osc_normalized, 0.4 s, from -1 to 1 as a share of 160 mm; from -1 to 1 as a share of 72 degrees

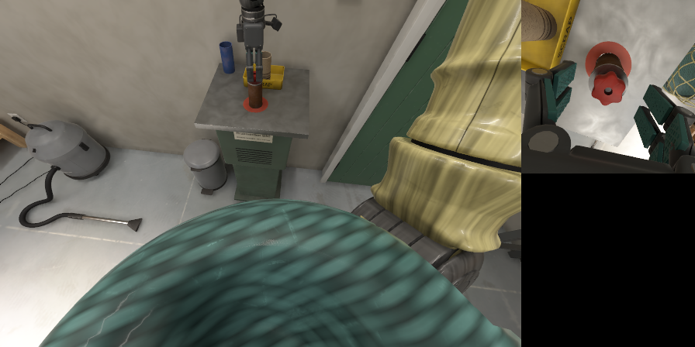R 707 -256 1025, 0 0 -100, -93 36 0, 84. Base. Head -23 60. Camera 112 -27 1411, 46 -19 -87, -39 -92 0

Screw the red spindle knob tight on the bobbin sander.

[-0.095, 0.057, 0.439, 0.000, 0.000, 0.000, -0.50, 0.000, 0.000, 0.000, 0.000, 0.000]
